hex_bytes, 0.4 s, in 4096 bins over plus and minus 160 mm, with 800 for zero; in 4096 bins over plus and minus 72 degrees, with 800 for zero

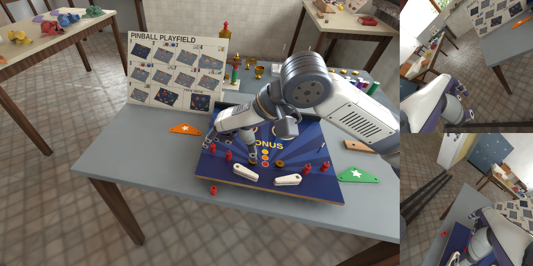R 68 357 305, 1 100 -2, -95 2 32, 71, tips 15 -12 123, 15 105 123, 6 44 75, -10 40 66, -21 39 60. L -504 322 142, 0 100 0, 12 0 -99, 18, tips 15 -24 124, 15 -70 125, 6 -44 74, -10 -40 66, -21 -39 59. Base. Head -13 44. Camera 1329, 0 70 72, 100 0 0

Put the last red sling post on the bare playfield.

8D78E77C47E97E877D4218008008008008008008008008008008008008008008007FE7FF7FC800800800D02800800800800800800800800800800800800800800800800800800800800
